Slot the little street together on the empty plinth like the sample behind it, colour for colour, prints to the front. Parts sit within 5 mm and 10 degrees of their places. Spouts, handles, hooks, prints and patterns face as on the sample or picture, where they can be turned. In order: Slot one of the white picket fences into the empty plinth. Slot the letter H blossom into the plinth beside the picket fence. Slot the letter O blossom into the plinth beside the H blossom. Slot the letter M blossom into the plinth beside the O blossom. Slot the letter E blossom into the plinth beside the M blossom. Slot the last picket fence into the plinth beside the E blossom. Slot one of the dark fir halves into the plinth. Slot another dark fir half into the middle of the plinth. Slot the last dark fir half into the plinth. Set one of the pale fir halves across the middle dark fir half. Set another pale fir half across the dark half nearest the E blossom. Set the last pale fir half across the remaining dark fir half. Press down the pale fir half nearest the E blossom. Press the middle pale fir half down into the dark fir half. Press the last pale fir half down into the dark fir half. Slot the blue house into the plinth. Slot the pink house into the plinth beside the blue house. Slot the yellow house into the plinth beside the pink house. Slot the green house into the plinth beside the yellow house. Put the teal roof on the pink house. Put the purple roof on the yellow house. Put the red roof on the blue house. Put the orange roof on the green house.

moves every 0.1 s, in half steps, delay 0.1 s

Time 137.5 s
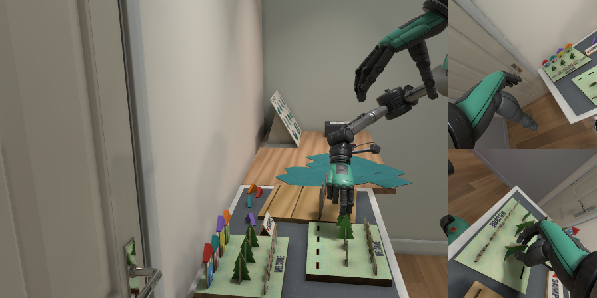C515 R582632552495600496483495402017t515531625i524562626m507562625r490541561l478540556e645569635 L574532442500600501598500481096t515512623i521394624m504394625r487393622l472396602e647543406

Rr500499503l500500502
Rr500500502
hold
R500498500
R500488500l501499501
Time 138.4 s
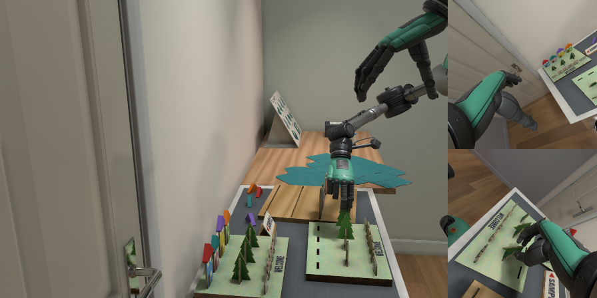C515 R582628552495600496483495402016t515531625i524562626m507562625r490540566l479539560e645568636 L574532442500600501598500481096t515512623i521394624m504394625r487393622l472396602e647543406

R504460511500526500500
R509468524500542498500
R515478536500552498500
R518488542500558498500e547480540
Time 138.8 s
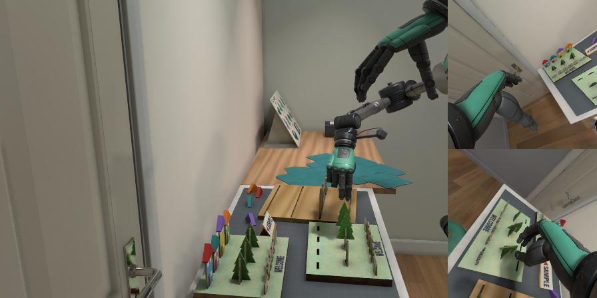C515 R583620556495600497462496408016t515531625i524562626m507562625r490540566l479539560e648564640 L574532442500600501598500481096t515512623i521394624m504394625r487393622l472396602e647543406

R517494544500560498500
R517498546498560498500
R517500546499560496500
R517504546500560498500
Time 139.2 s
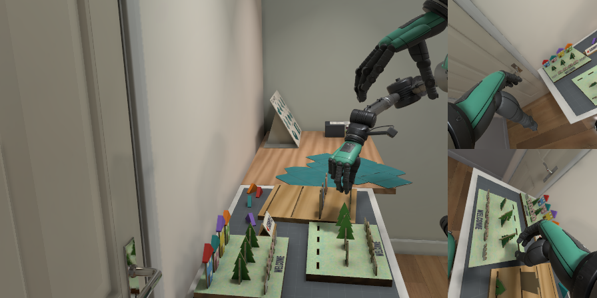C515 R586618564495600499432496427016t515531625i524562626m507562625r490540566l479539560e658562647 L574532442500600501598500481096t515512623i521394624m504394625r487393622l472396602e647543406

R517506544500560498500
R517510544500560498500
R515514544498560498500
R514518542498560498500
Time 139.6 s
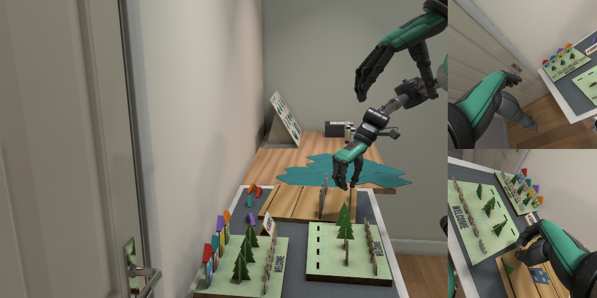C515 R590620573497600500408497461016t515531625i524562626m507562625r490540566l479539560e666563650 L574532442500600501598500481096t515512623i521394624m504394625r487393622l472396602e647543406

R514522540498560498500
R513528535500558498500
R512534531500556498500e499524487
R508532520500548498500
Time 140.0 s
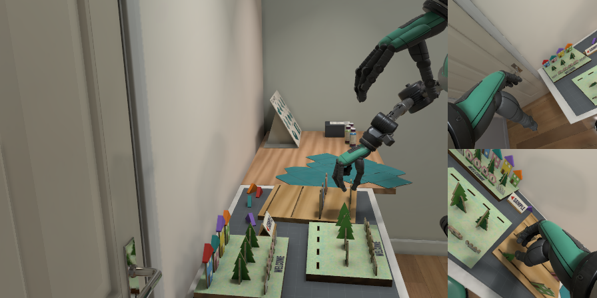C515 R593625582498600500400498507016t515531625i524562626m507562625r490540566l479539560e670567649 L574532442500600501598500481096t515512623i521394624m504394625r487393622l472396602e647543406

R504526509500538500500
R502516502500522500500
hold
hold
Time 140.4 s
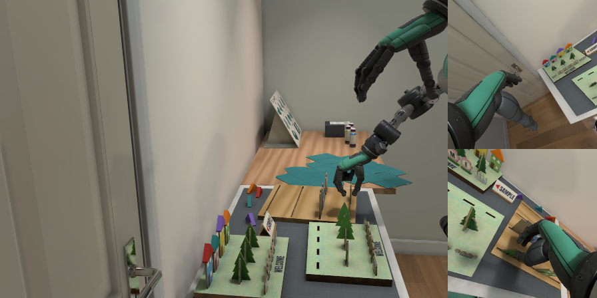C515 R594630584498600500405499530016t515531625i524562626m507562625r490540566l479539560e669571647 L574532442500600501598500481096t515512623i521394624m504394625r487393622l472396602e647543406

hold
R500506500
R502514500500498498500
R502526500
R502534500
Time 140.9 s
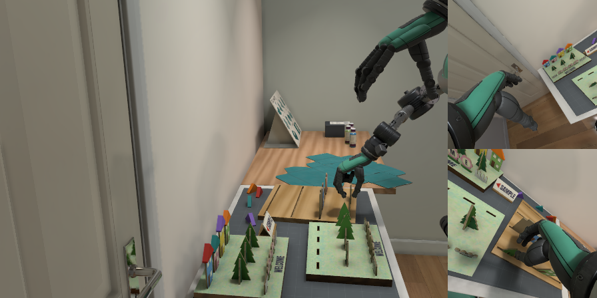C515 R594631584499600500404499529016t515531625i524562626m507562625r490540566l479539560e669572646 L574532442500600501598500481096t515512623i521394624m504394625r487393622l472396602e647543406

R502540500
R500538500t500503500i500496500m500497500
R500530500t500506500i500494500m500495500
R500520500i500493500
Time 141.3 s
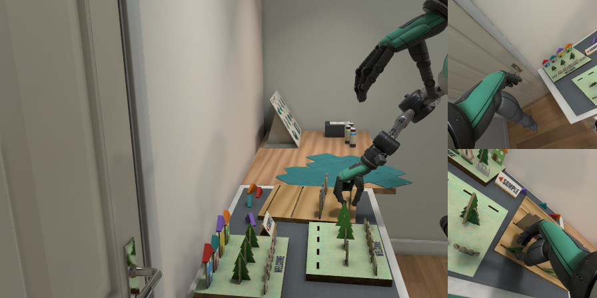C515 R594639584499600500404499529013t515533625i524561626m507561625r490540566l479539560e669574645 L574532442500600501598500481096t515512623i521394624m504394625r487393622l472396602e647543406

R500508500t500505500i500493500m500495500
R500502500t500505500i500493499m500495500
Rt500505500i500495499m500495500
Rt500500499i500498499m500495500
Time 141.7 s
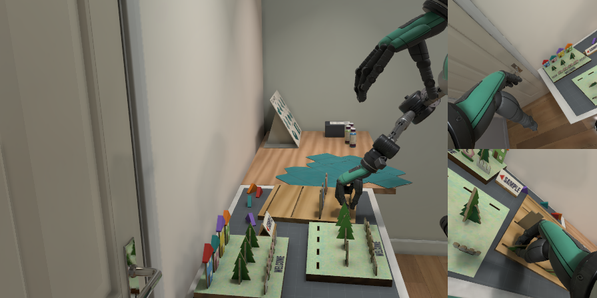C515 R594641584499600500404499529002t515537625i524554626m507555625r490540566l479539560e669575644 L574532442500600501598500481096t515512623i521394624m504394625r487393622l472396602e647543406

Rt501506498i499496499m500499499r500500499
Rt501512496i498494498m499497498r500500497l500500498
Rt502517494i498492497m499497497l501500497
Rt501515495m499495497r500500497
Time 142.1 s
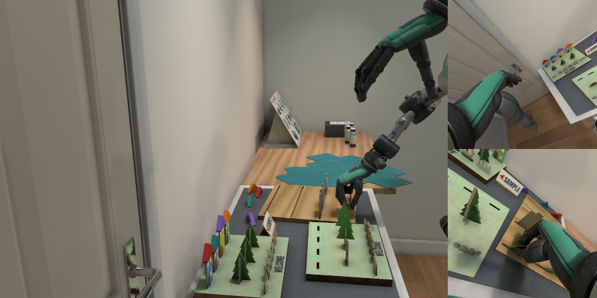C515 R594641584499600500404499529000t515538625i524553626m506554625r490540565l479539559e669575644 L574532442500600501598500481096t515512623i521394624m504394625r487393622l472396602e647543406

R500498500i498491497r500500497l501501497
R500488500r500500497
R500476500r500500497l500500498
R500462498500492500500r500500497l500500498
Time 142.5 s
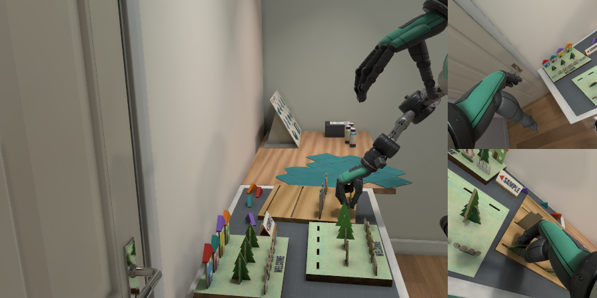C515 R594640584499600500404499529000t515539625i525553626m506554625r490540561l479540555e669575644 L574532442500600501598500481096t515512623i521394624m504394625r487393622l472396602e647543406

R499450494500480500500e498468518
R495436483500470500500t502514495m500494497r500501497l500501498
R490426469500462500500
R484424450498454500500
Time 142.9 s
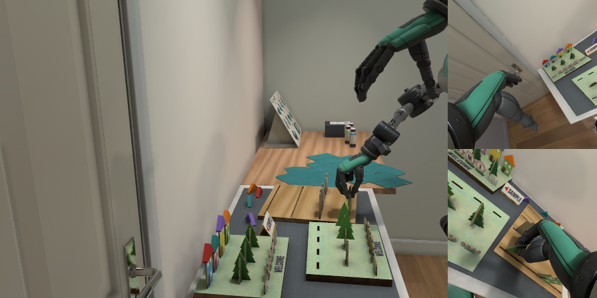C515 R593629582499600500401499514000t514539625i525552626m506554625r490541558l479540553e669570647 L574532442500600501598500481096t515512623i521394624m504394625r487393622l472396602e647543406

R479426432498450500500r500501499l500501499
R474434419500448502500
R473444411500448502500
R472454406500448500500r499501499l500501499e429498467
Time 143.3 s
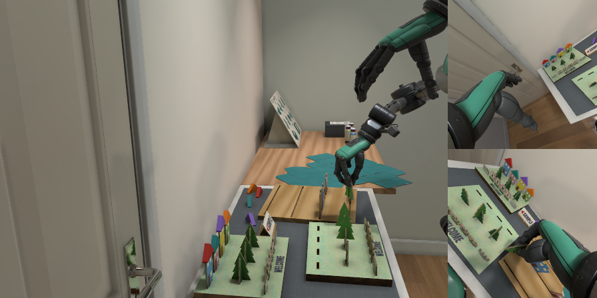C515 R589615568498600500402498479000t514539625i525552626m507554625r490542557l478541552e662567646 L574532442500600501598500481096t515512623i521394624m504394625r487393622l472396602e647543406

R471462404498448500500e426496460
R471470402498448502500e428496454
R470476400498448502500
R470484398500448502500
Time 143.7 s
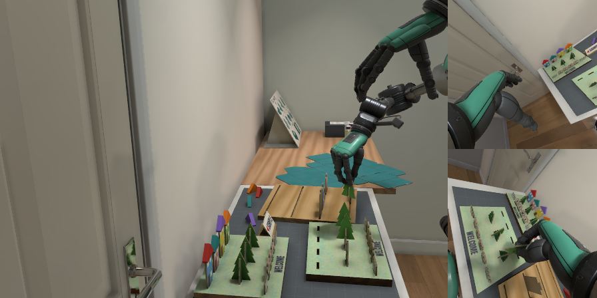C515 R584608551499600499414498449000t514539625i525552626m507554625r490542556l478542551e647566638 L574532442500600501598500481096t515512623i521394624m504394625r487393622l472396602e647543406

R470492398498448502500
R470502398498448502500
R470512400498448502500
R472526406498450502500
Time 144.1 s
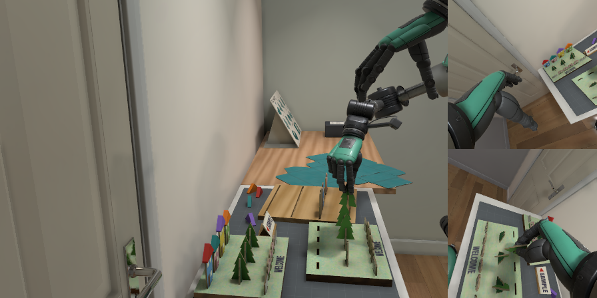C515 R578606530499600498438498422000t514539625i525552626m507554625r489542556l478542551e633566624 L574532442500600501598500481096t515512623i521394624m504394625r487393622l472396602e647543406

R474538417498454502500
R482548439498462502500
R490550461500468502500
R495544483500476502500t503514495r500501500
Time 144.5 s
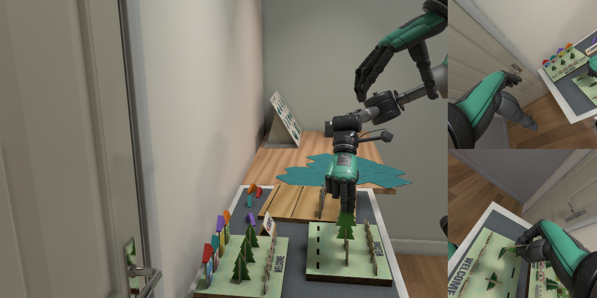C515 R573614512499600497469497405000t514539625i525552626m507554625r489542556l478542551e625568608 L574532442500600501598500481096t515512623i521394624m504394625r487393622l472396602e647543406

R497532493498484500500
hold
R500506502500498500500
hold
